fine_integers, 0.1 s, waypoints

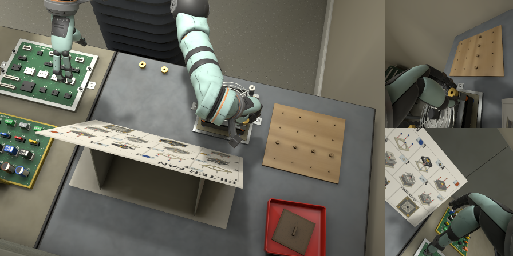R 463 15 244, 0 0 -100, 100 0 0, 81, tips 13 -10 103, 18 89 104, 3 90 105. L 442 417 99, 1 -1 -100, 75 -66 1, 16, tips 12 -24 105, 21 -51 106, 6 -53 106. Base. Camera 841 385 933, -38 -10 -92, -25 97 0
46314,1494,24388,-22236,-22183,30,8060,1260,-1033,10330,1784,8897,10428,338,8962,10529,44202,41669,9862,28544,12910,93,1555,1220,-2385,10475,2083,-5081,10627,550,-5318,10597,0,0,0

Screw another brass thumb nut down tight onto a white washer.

46239,1490,24429,-22240,-22188,4,8060,1259,-1032,10331,1784,8896,10429,337,8961,10529,44121,41518,9890,28630,12967,27,63,1354,-3743,10070,1899,-4390,10295,548,-4696,10247,11,-13,0
